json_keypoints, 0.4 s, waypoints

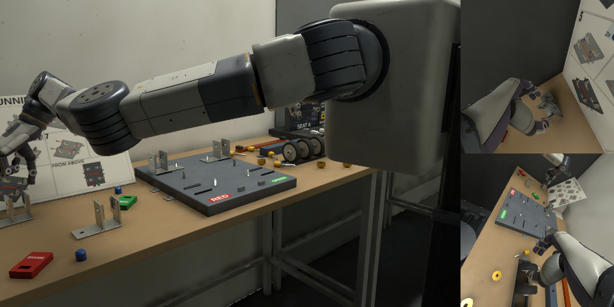R 404 -292 992, 1 0 -100, 47 88 0, 42, tips 15 18 124, 24 75 125, 6 75 125, -10 40 66, -22 39 60. L 683 478 910, 0 0 -100, -6 -100 0, 56, tips 15 -11 124, 23 -82 125, 6 -82 126, -10 -40 66, -21 -39 60. Base. Camera -186 694 1164, 66 -71 -25, -73 -68 -2
{"right": {"points": [402.9, -292.0, 1112.3, 389.2, -319.7, 992.3, 418.2, -265.3, 992.3], "thumb": [14.9, 18.4, 124.4], "index": [23.6, 75.0, 125.3], "middle": [6.5, 75.1, 125.1], "ring": [-9.6, 40.0, 66.4], "little": [-21.6, 38.5, 59.6]}, "left": {"points": [683.4, 478.8, 1029.7, 680.9, 440.3, 909.9, 685.7, 516.1, 909.5], "thumb": [15.0, -11.4, 124.3], "index": [23.3, -82.3, 125.4], "middle": [6.3, -82.4, 125.6], "ring": [-9.5, -40.1, 66.2], "little": [-21.2, -39.2, 59.8]}, "base": [0.0, 0.0, 0.000]}

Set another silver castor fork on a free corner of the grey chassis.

{"right": {"points": [402.9, -292.1, 1112.3, 389.3, -319.6, 992.3, 418.0, -265.6, 992.3], "thumb": [15.2, 18.7, 124.4], "index": [23.7, 74.7, 125.5], "middle": [6.5, 75.3, 125.2], "ring": [-9.6, 40.1, 66.4], "little": [-21.4, 38.9, 58.9]}, "left": {"points": [682.7, 477.7, 997.3, 680.5, 440.1, 877.2, 685.4, 516.2, 877.5], "thumb": [15.0, -11.5, 124.0], "index": [23.3, -82.5, 125.4], "middle": [6.3, -82.6, 125.7], "ring": [-9.5, -40.1, 65.4], "little": [-20.6, -39.2, 59.1]}}
